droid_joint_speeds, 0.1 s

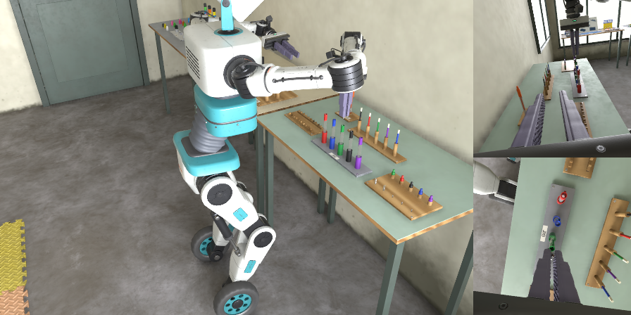R joints 112 53 -104 113 103 -88 139, 414 -231 186, 0 0 -100, 99 16 0, 6. L joints 68 83 -79 97 -14 63 -94, 448 250 243, 20 -95 -24, -98 -21 0, 26. Torso joints 334. Base. Camera -386 -1405 890, 26 80 -54, 94 -34 -4

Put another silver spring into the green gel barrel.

[-0.13, 0.01, -0.06, 0.05, -0.14, 0.13, 0.03, 0.95, 0.00, 0.00, 0.00, 0.00, 0.00, 0.00, 0.00, 0.80, 0.000, 0.000, 0.000, 0.00]
